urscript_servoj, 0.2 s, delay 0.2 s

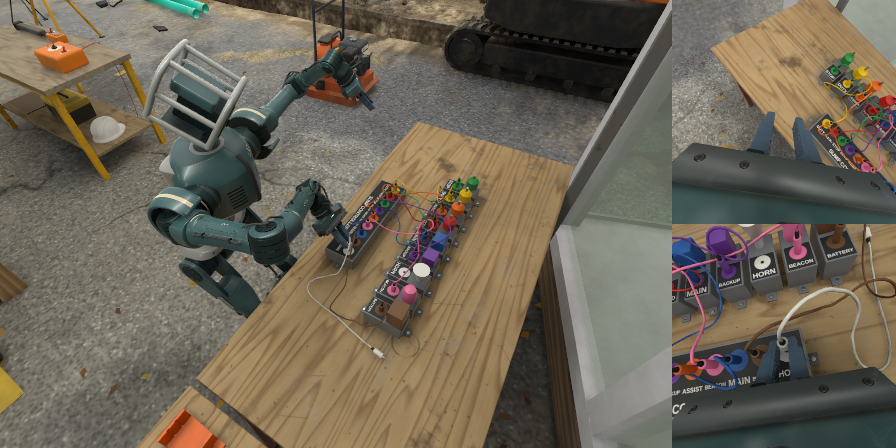R joints 104 11 -108 113 61 -90 120, 458 -21 91, 62 -17 -77, -26 -97 0, 13. L joints 102 86 -63 118 78 -101 49, 407 451 306, 57 24 -79, 40 -92 1, 27. Torso joints 365. Base. Camera 686 -720 988, -24 63 -74, 95 31 -4
servoj([1.8095, 0.1934, -1.8872, 1.9687, 1.0621, -1.5628, 2.0928]) # right
rq_move(225) # right
servoj([1.7774, 1.5079, -1.0911, 2.0533, 1.3635, -1.7614, 0.8470]) # left
rq_move(194) # left
set_torso([0.365])
set_base([0.000, 0.000, 0.0000])

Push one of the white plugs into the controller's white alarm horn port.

servoj([1.8111, 0.1959, -1.8861, 1.9661, 1.0634, -1.5615, 2.0882]) # right
rq_move(255) # right
set_base([0.000, 0.000, 0.0001])
